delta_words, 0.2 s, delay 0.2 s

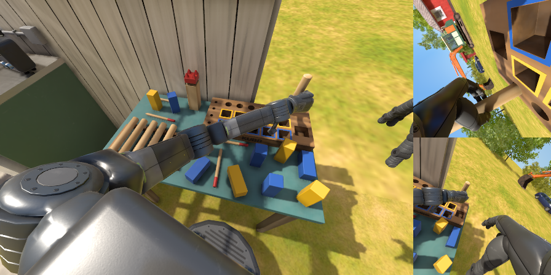R 367 269 186, 0 100 0, 51 0 86, 96, tips 15 -12 123, 23 106 124, 6 106 125, -10 40 67, -21 39 60. L 376 455 541, 24 26 93, -96 -5 26, 25, tips 15 -26 124, 23 -67 125, 6 -66 125, -10 -43 56, -22 -42 51. Base. Head 31 50. Camera 602, -3 80 59, 100 4 0

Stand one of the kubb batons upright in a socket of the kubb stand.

R right 0t500500500i499500500m499500500r500500500l500500500 L left 4 up 7 near 10 tipaway 0 open 1t500501500i500499500m500499500r500500500l500500500 B500500500
